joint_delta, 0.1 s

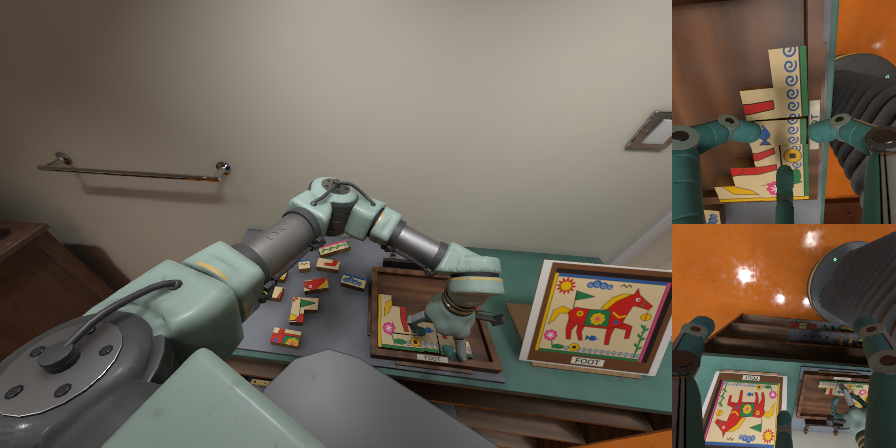R joints 115 85 -83 136 -120 141 91, 266 -384 1097, 0 0 -100, 0 100 0, 142, tips 0 -82 147, 71 41 147, -71 41 147. L joints 79 9 -100 98 -132 95 -68, 429 -30 835, 1 0 -100, -64 -77 -1, 50, tips 0 33 134, 29 -16 134, -29 -15 133. Torso joints 378. Base. Camera 96 40 1419, 63 39 -67, 52 -85 0

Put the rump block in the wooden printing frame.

R500500500501500500501500 L491621523635465537618499t500499499i500499500m501499500 B500500500
